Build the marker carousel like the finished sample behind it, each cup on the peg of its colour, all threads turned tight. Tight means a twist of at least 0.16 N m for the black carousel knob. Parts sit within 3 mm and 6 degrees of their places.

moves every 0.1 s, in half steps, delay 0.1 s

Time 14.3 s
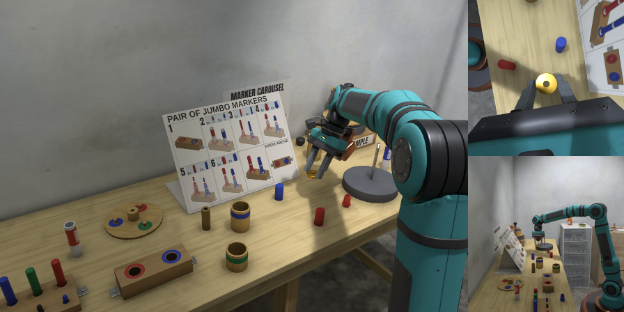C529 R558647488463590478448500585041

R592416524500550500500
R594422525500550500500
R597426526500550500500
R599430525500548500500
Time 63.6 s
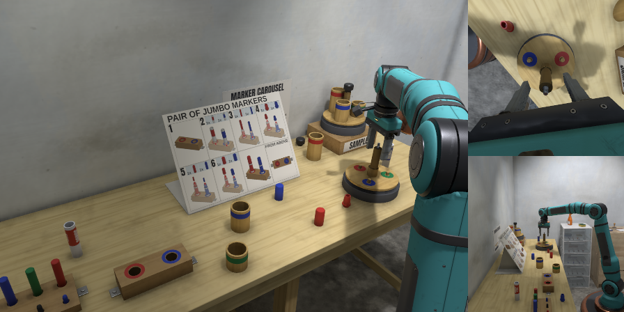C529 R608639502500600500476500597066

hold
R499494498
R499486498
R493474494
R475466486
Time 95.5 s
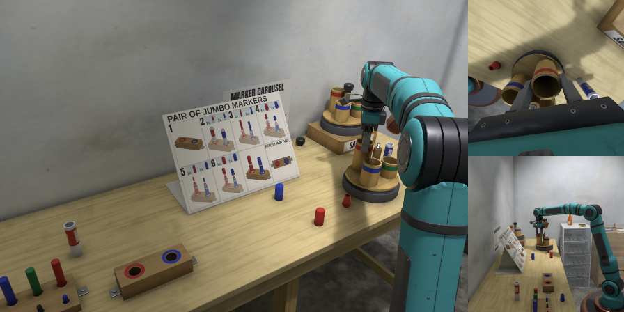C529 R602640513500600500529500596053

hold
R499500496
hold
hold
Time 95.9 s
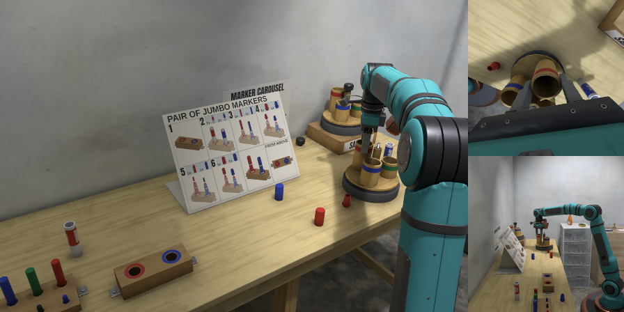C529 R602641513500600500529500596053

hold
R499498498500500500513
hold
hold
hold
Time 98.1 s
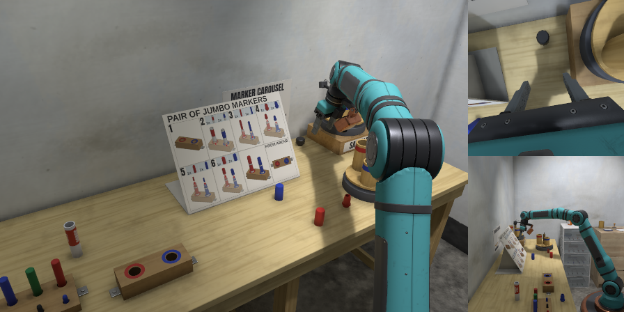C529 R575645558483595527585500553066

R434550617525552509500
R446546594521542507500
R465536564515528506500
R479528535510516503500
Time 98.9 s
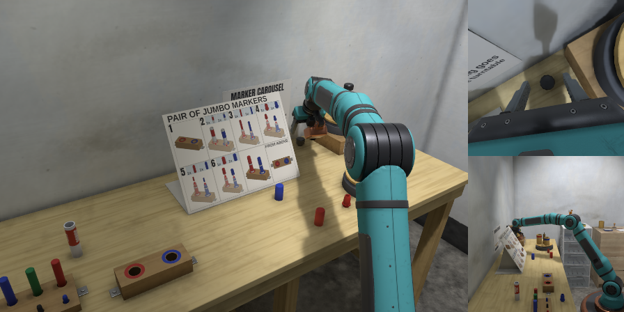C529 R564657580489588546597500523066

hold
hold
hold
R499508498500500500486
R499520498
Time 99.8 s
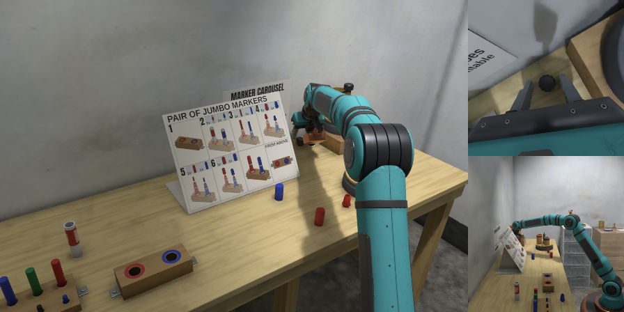C529 R563664580489588546597500523052

R500522498
hold
hold
hold
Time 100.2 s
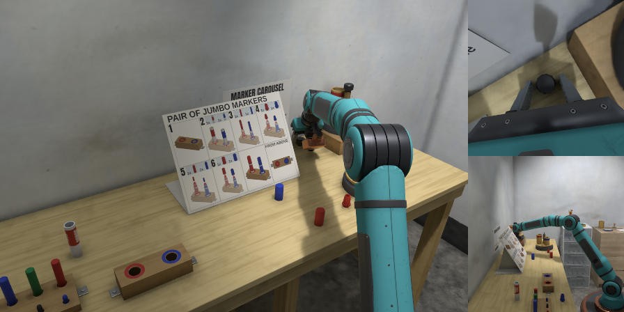C529 R563668580489588546597500523052

hold
R499496498502500500460
R499496498502500500460
R499496498500500500460
R500496498500500500490
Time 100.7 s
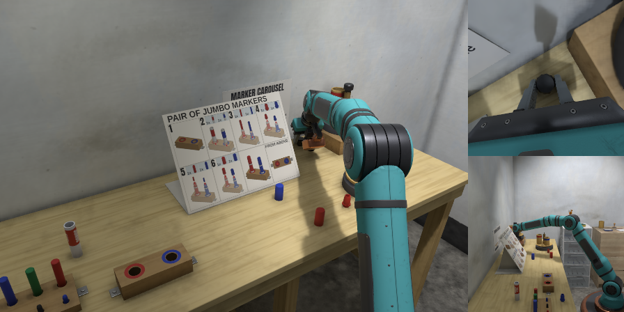C529 R563668579489588546597500523034

R500488498500500500490
R501476496500500500490
R508452481
R522430460
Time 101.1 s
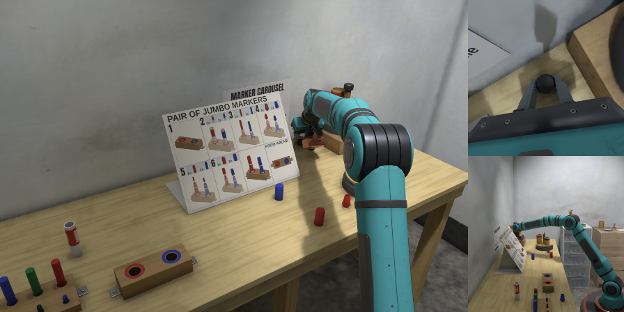C529 R563667580489588546597500523034

R537412433
R550404411
R557404398
R560408393
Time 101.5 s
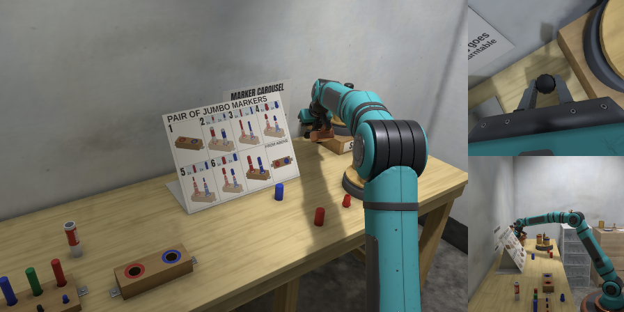C529 R569654570489588546597500523034

R563410392
R563410390
R563410390
R563410390
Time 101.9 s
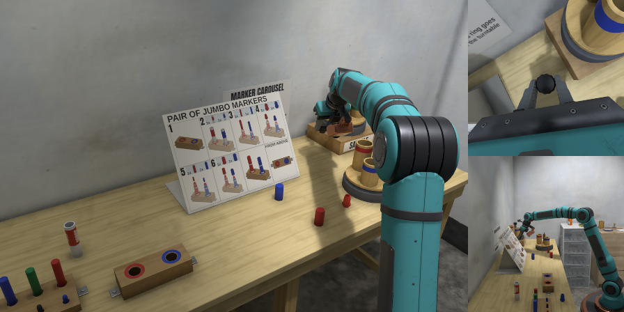C529 R579641553489588546597500523034

R563410390
R561410389
R564410388
R564414386
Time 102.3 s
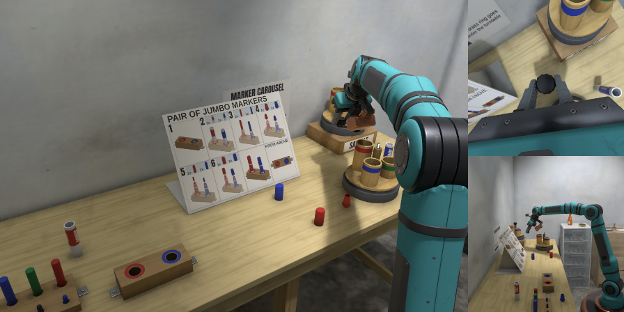C529 R589627536489588546597500523034

R567422384
R567432380
R565452382
R563480390
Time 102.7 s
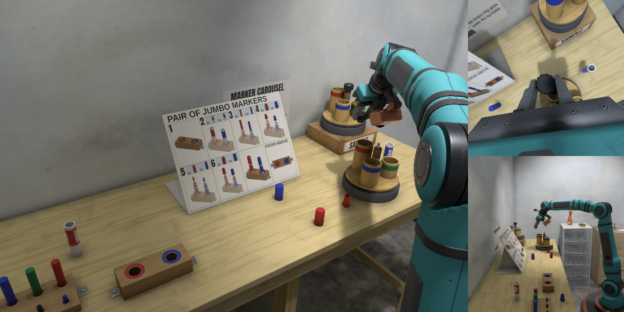C529 R599616519489588546597500523034

R551514407
R539550433
R525562457
R512556476
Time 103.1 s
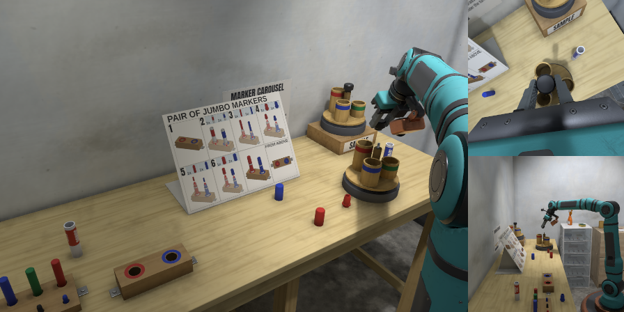C529 R607618505489588546597500523034

R505538487
R501520494
hold
hold
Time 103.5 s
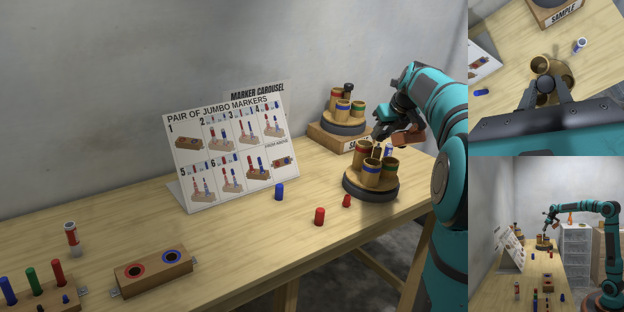C529 R608625503489588546597500523034

R499498498
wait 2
R499498496
R501502496
R501506496
R500510498
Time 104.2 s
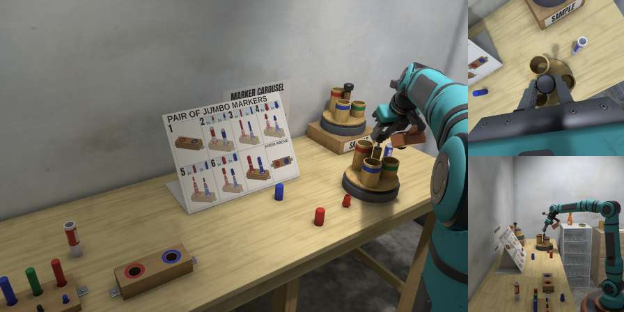C529 R608626503489588546597500523034

R499510498
R499510498
R499510498
R499510498
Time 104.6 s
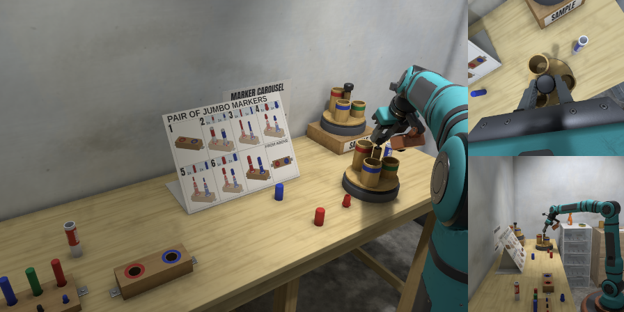C529 R608627503489588546597500523034

R499510498
R499510496
R499508496
hold
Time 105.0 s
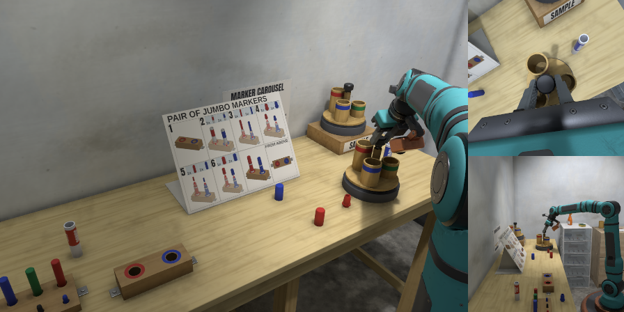C529 R608630503490588546597500523034

R499496498
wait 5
R499496498500500500518
hold
hold
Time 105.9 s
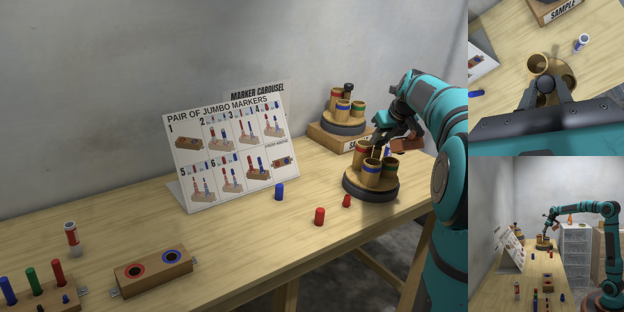C529 R608630503489588546597500523037

hold
R499494496
R499480496
R499466496500496500500
R499450498500486500500
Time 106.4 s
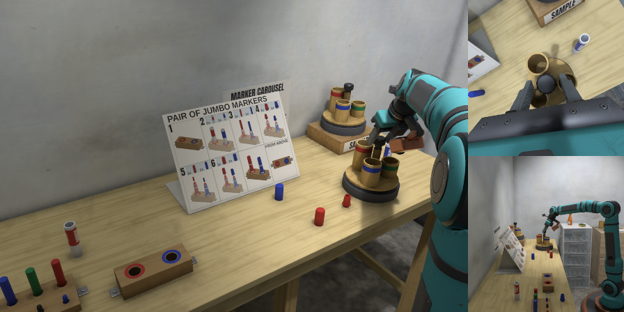C529 R608629503489588546597500523052

R497446495498470500500
R493454494496446499500
R492466491495426496500
R490476492493408495500
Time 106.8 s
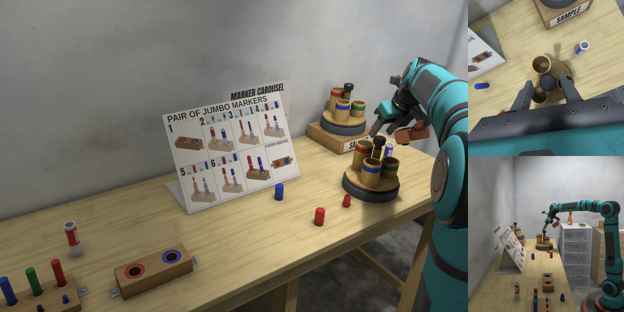C529 R608622503484589543594500535052

R491482491494400495500
R493484488493396493500
R495486488494394492500
R495486485495392491500
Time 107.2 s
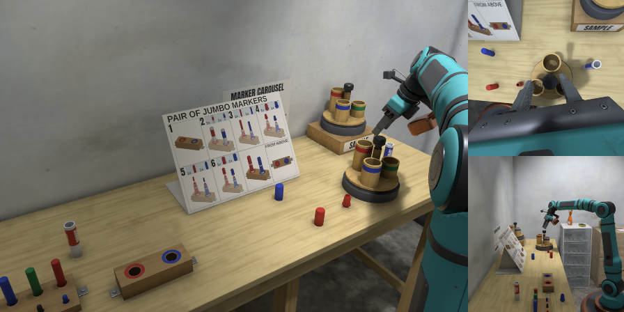C529 R607619502469591527565499576052

R497486488496392490500
R499488487498392490500
R501488487499392490500
R502488488501392490500
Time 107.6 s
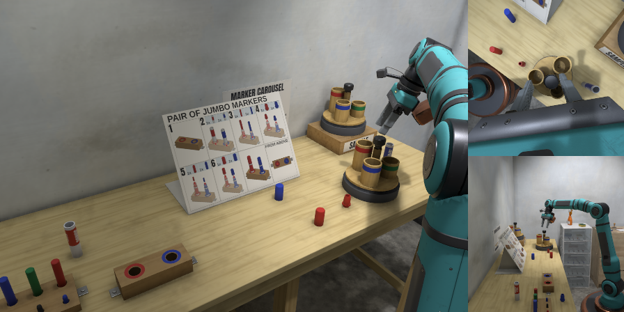C529 R606617500464593505512499599052

R504488490502392492500
R503486492503392492500
R504488495504392493500
R506488496506392492500
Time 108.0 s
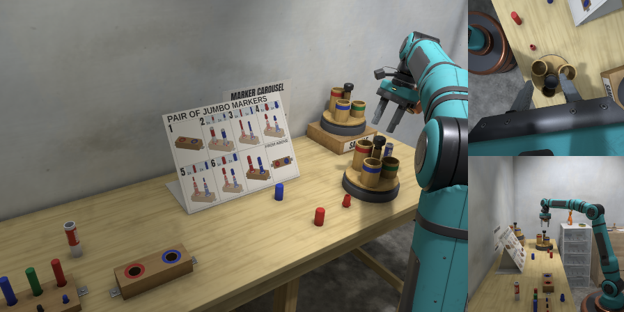C529 R607616499472595487455499589052

R507488497507392493500
R507488498508392494500
R507488499509392495500
R504488500510392497500
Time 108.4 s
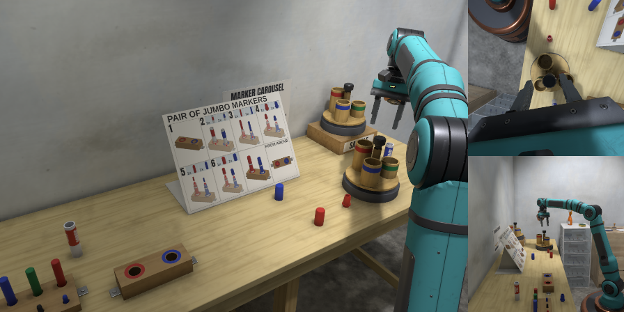C529 R608614499487597478413499550052

R505488502509392496500
R505488503510392500500
R504490506510392501500
R504494504510392503500
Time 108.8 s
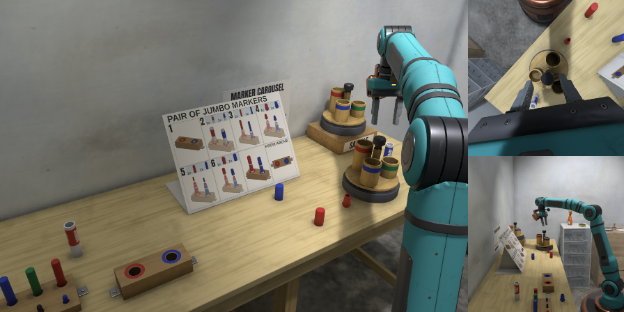C529 R609613500501598479400500494052

R503500505509392504500
R500504504509392503500
R500506504509392505500
R499508504507392508500
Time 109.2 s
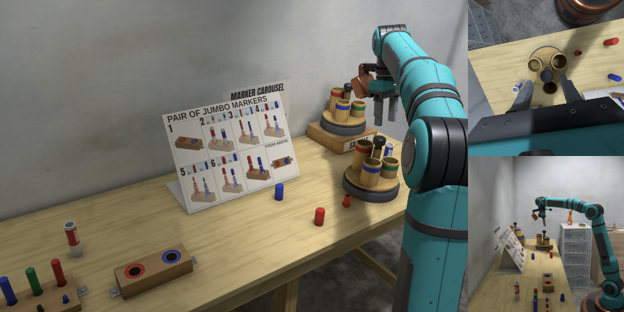C529 R609613501509599487420500439052

R499508501506392509500
R498508501504394509500
R497508499503394510500
R498510501501392510500
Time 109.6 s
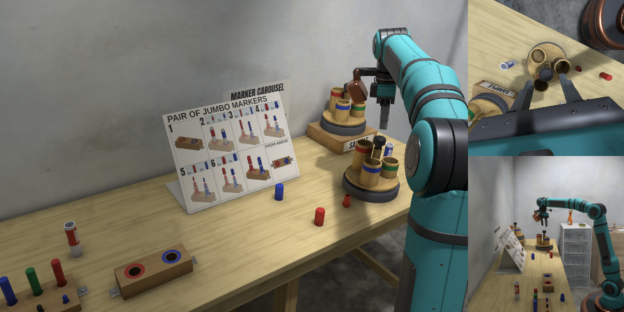C529 R609615502510599496467500406052

R498510500500394510500
R498508498498400510500
R496508498499408508500
R497508497498416508500
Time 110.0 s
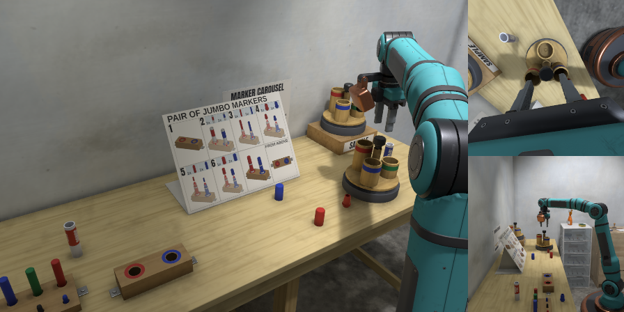C529 R609617502505600501523500403052

R497510497498426506500
R497510496497442505500
R498510496498462503500
R498506496499478502500
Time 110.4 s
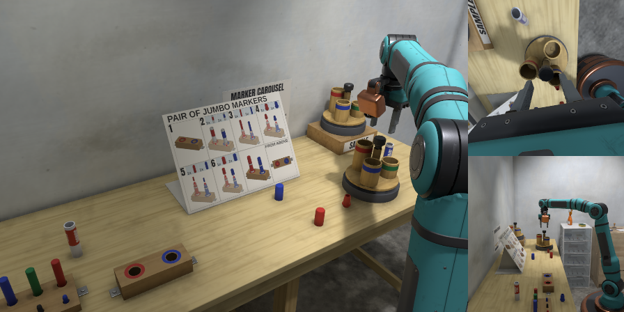C529 R609619502501600501561500421052

R500504497
hold
R500500497500498500500
hold
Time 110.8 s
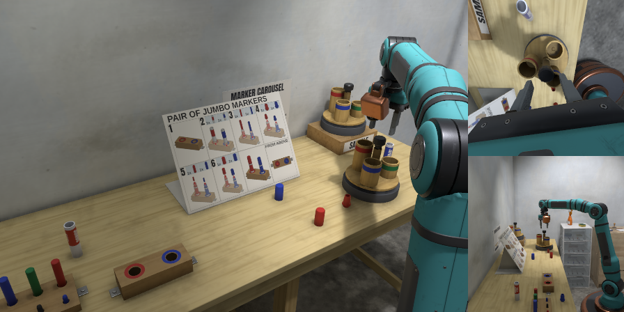C529 R609620502500600500569500427052

hold
hold
R500506497500500500494
R500518497
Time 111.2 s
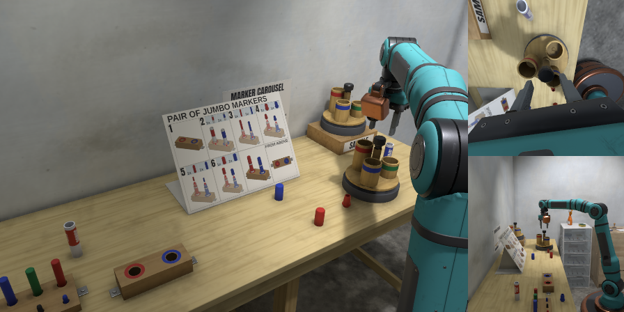C529 R609620502500600500569500428052

R500536497
R500548497
R499548499
R499536499
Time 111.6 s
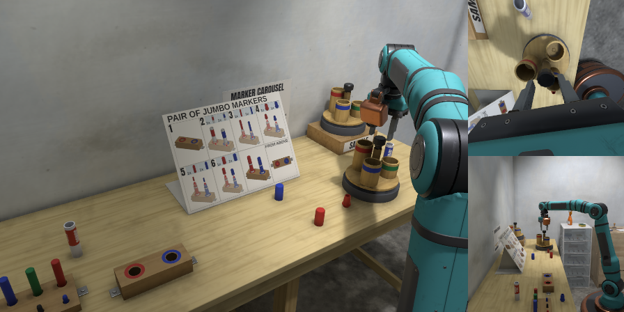C529 R609626502500600500569500428046

R499522499
R500508497
hold
hold
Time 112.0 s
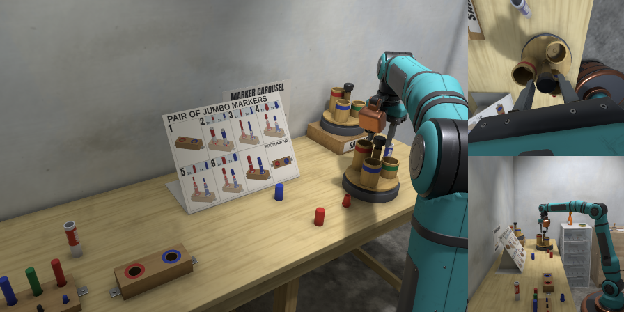C529 R609630502500600500569500428046

hold
R500496497500500500460
R500496497500500500460
R500496497500500500465
hold
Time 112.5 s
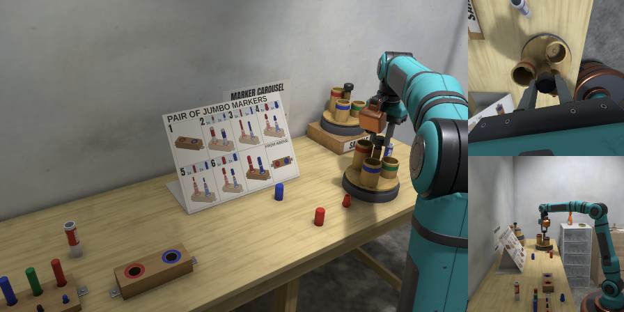C529 R609630502500600500569500428034

R500496497500506500500
R500498497500544500500
R500498497500586500500
R500498497500622500500
R499498497500638500500
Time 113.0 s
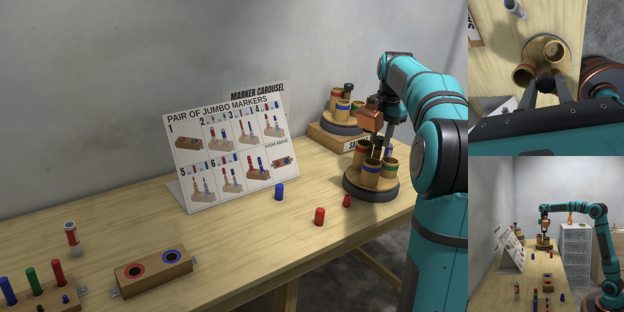C529 R609630502500600500556500417034

R499498497500642500500
R499498498500644500500
R498498498500644500500
R499498496500646500500
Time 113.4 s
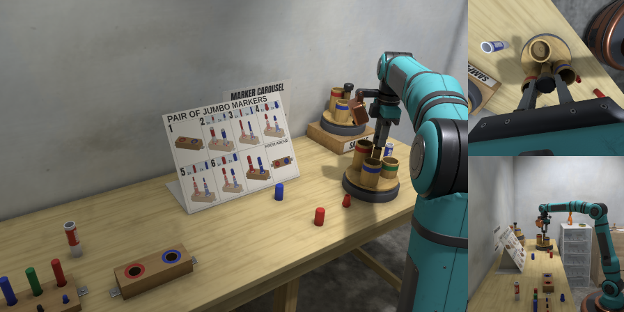C529 R609630502500600500485500401034

R499498496500646500500
R500498496500646500500
R499498496500644500500
R500498497500644500500
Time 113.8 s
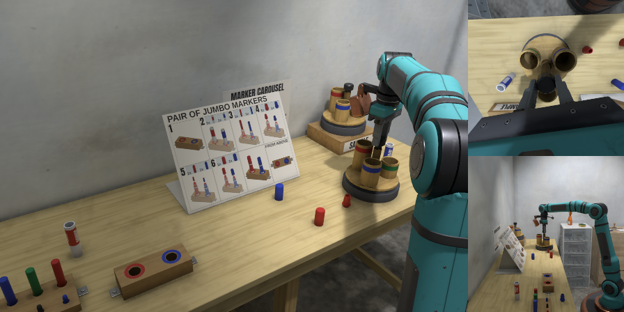C529 R609630502500600500419500441034

R499498497500644500500
R499498496500644500500
R498498496500646500500
R497498496500646500500
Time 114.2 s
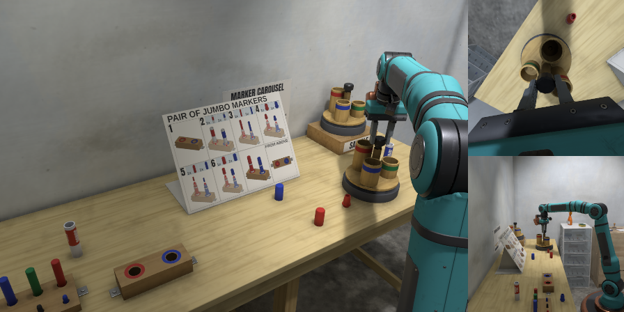C529 R609630502500600500401500515034

R499498496500646500500
R498498497501644502500
R497498497501644501500
R498498496502644501500
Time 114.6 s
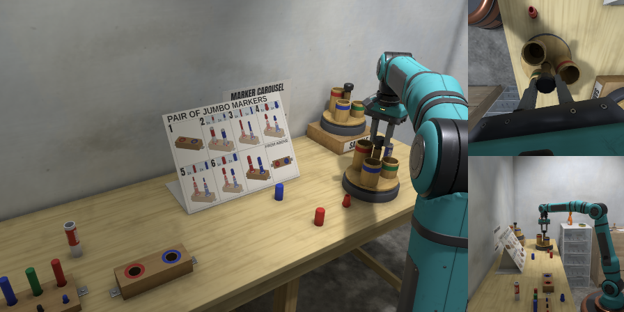C529 R609630502500600500441500580034

R497498496502644501500
R499498498502646500500
R498498498500646500500
R498498498500646500500
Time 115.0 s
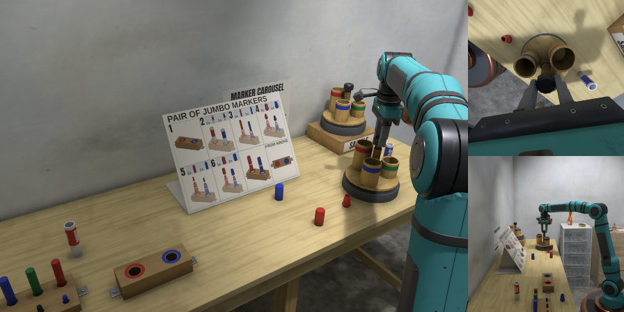C529 R609630502500600500514500599034

R497498497500644500500
R498498497500644500500
R497498497501644501500
R498498499502638501500
